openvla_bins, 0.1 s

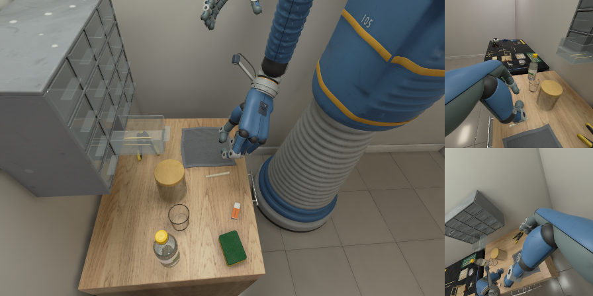R 28 -460 768, -11 99 -11, -92 -6 38, 154, tips 26 -17 196, 37 167 199, 7 168 200, -22 168 194. L 1 -3 771, -58 57 58, -13 -77 63, 12, tips 30 -48 176, 32 -102 178, 11 -70 119, -18 -65 107. Camera 1558, 8 -62 -78

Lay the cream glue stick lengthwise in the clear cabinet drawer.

128 128 128 128 128 128 255 128 128 128 128 128 128 128 128 128 128 128 128 133 134 145 130 129 122 20 128 128 128 128 128 128 128 128 128 128 128 128
